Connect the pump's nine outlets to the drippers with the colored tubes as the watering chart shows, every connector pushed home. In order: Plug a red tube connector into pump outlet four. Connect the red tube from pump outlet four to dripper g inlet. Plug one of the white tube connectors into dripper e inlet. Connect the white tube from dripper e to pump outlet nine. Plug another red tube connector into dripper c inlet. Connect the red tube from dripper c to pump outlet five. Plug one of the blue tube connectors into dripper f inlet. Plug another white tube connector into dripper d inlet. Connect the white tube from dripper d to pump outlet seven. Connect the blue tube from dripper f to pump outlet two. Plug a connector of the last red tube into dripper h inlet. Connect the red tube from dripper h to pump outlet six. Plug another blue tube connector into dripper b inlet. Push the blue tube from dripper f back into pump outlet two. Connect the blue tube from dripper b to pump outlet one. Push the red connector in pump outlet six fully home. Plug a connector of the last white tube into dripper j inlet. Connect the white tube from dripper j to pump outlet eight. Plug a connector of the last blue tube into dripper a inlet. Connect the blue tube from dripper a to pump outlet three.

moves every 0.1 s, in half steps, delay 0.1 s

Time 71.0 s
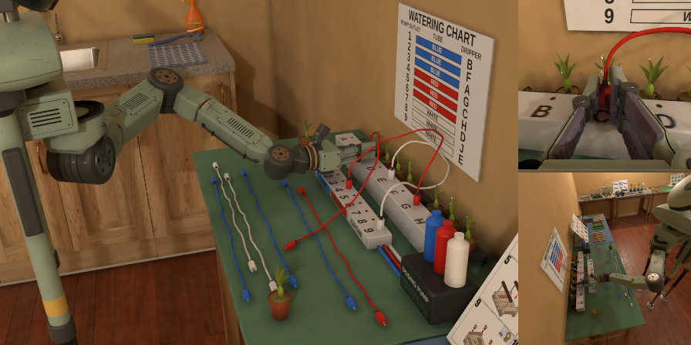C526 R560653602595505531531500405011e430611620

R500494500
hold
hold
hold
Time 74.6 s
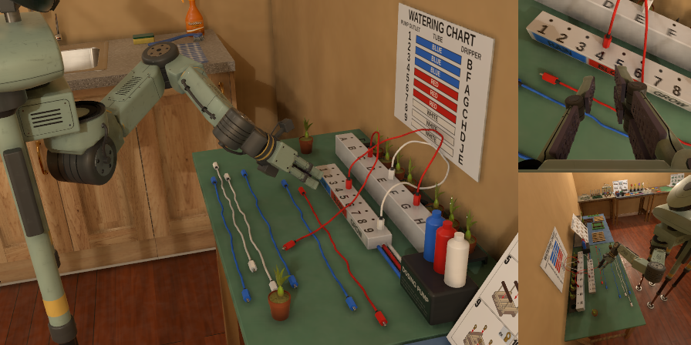C526 R518650558563570533558486420023e434593615

R467496430479496532500
R469498430479494534500
R473500433479494534500e544502472
R477502434479494532500
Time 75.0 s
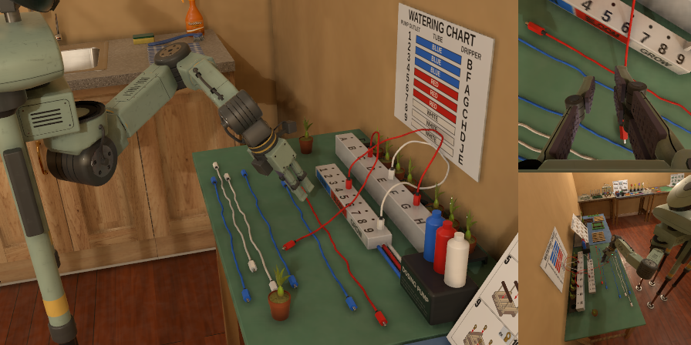C526 R511648543543587523564489424023e444593609

R479504441479494532500
R483506445479496532500e537520477
R485510452479496532500e529510479
R488514459479494532500e526516483
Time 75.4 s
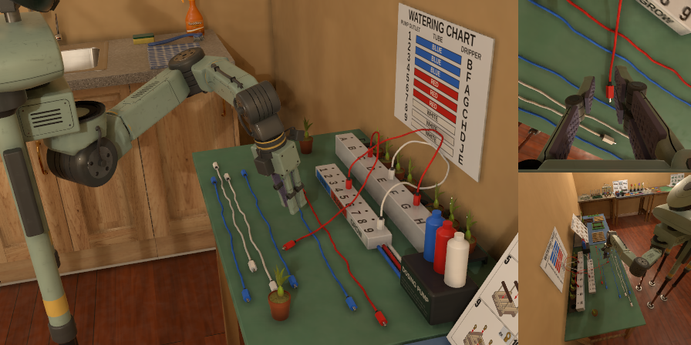C526 R507649529520598510569493428023e453595604

R492516468477494534500e523528488
R494516478480496531500e517536495
R496510489488498518500
R498504498
